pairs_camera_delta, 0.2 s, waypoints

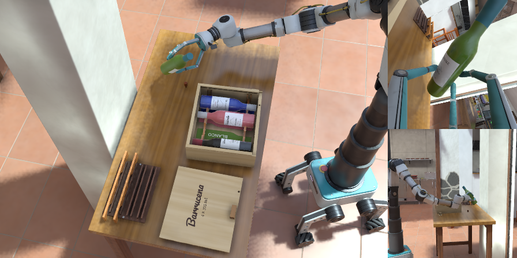R -94 -287 1865, -81 56 -18, -52 -83 -22, 50, tips 0 -49 199, 16 15 197, -19 14 197. Base. Camera 1611, -3 -52 -85

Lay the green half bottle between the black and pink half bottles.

position x=+30 y=+22 z=-35 rotation rx=+14.8 ry=-9.3 rz=-10.1 grip=-15 thumb thumb_x=+0 thumb_y=+46 thumb_z=-10 index index_x=+2 index_y=-29 index_z=-6 middle middle_x=+4 middle_y=-28 middle_z=-7 | base forward=+0 left=+0 turn_left=+0.0
